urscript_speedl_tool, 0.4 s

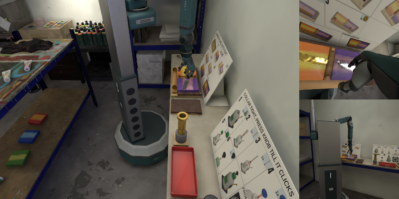R 175 625 995, -40 86 33, 66 52 -55, 37, tips 15 11 125, 16 82 126, 6 44 74. Base. Camera 735, -4 64 77, 100 6 0

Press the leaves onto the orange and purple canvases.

speedl(in_tool([-0.102, 0.048, 0.010, 0.01, 0.15, 0.25]), a=5)
rq_move(156)
set_thumb([0.000, 0.000, 0.000])
set_index([0.000, 0.000, 0.000])
set_middle([0.000, 0.000, 0.000])
set_base([0.000, 0.000, 0.000])
